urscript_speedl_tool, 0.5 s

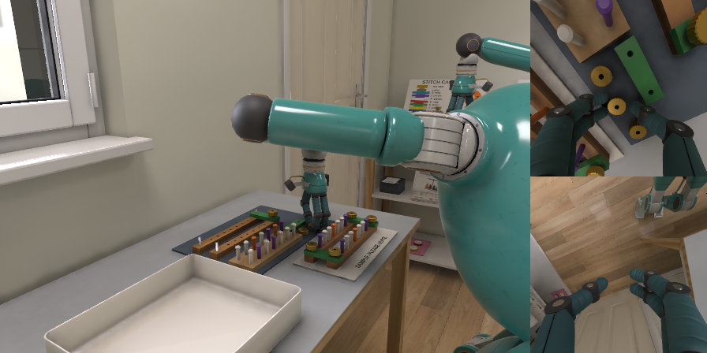R 612 200 1305, 0 100 0, -80 0 -60, 30, tips 0 -24 145, 12 23 147, -12 23 147. L 121 423 1047, -1 100 0, -36 0 93, 29, tips 0 24 145, 12 -22 146, -12 -22 146. Base. Camera 445, -1 27 96, 100 2 0

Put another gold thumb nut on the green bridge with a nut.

speedl(in_tool([0.000, 0.000, 0.000, 0.00, 0.00, 0.00]), a=5) # right
rq_move(195) # right
set_thumb([0.000, 0.000, 0.000]) # right
set_index([0.000, 0.000, 0.000]) # right
set_middle([0.000, 0.000, 0.000]) # right
speedl(in_tool([0.000, 0.000, 0.002, 0.00, 0.00, 0.00]), a=5) # left
rq_move(218) # left
set_thumb([0.000, -0.013, 0.000]) # left
set_index([0.000, 0.012, 0.000]) # left
set_middle([0.000, 0.012, 0.000]) # left
set_base([0.000, 0.000, 0.000])
